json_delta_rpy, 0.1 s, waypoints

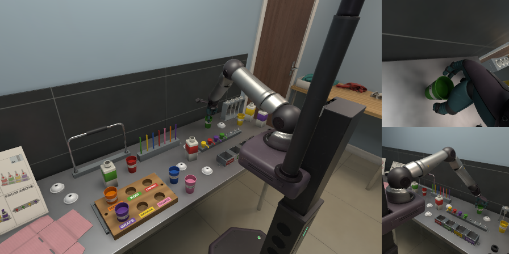R 698 -232 74, 0 0 -100, 71 -70 0, 69, tips 15 5 124, 23 89 126, 6 88 125, -10 40 66, -21 39 60. Base. Camera -256 783 828, 64 -57 -52, -64 -77 5

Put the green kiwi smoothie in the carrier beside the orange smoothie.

{"arm": {"position": {"x": -0.3, "y": 0.3, "z": -8.1}, "rotation": {"roll": 0.0, "pitch": -0.1, "yaw": 0.0}, "thumb": {"thumb_x": 0.1, "thumb_y": -0.3, "thumb_z": 0.0}, "index": {"index_x": 0.9, "index_y": -0.5, "index_z": -0.1}, "middle": {"middle_x": 0.0, "middle_y": 0.0, "middle_z": 0.1}, "ring": {"ring_x": -0.1, "ring_y": -0.1, "ring_z": 0.0}, "little": {"little_x": 0.7, "little_y": 0.2, "little_z": -0.5}}, "base": {"forward": 0.1, "left": 0.5, "turn_left": 0.0}}
